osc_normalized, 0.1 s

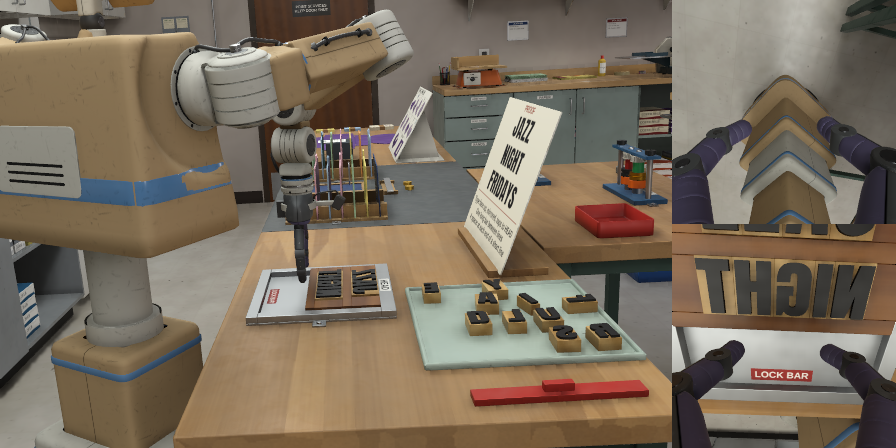R 297 -169 58, 1 0 -100, -86 -51 0, 65, tips 0 -42 146, 0 39 146. L 299 300 117, 0 1 -100, 71 -70 0, 56, tips 0 37 146, 0 -36 147. Base. Camera -758 -905 467, 82 51 -25, 52 -86 -6

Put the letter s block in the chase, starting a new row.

[0.030, -0.132, 0.007, 0.000, 0.000, 0.000, 0.11, 0.000, 0.000, 0.000, 0.000, -0.006, -0.001, 0.000, 0.000, 0.000, 0.000, 0.000, 0.000, 0.11, 0.000, 0.000, 0.000, 0.000, 0.000, 0.000, 0.000, 0.000, 0.000]
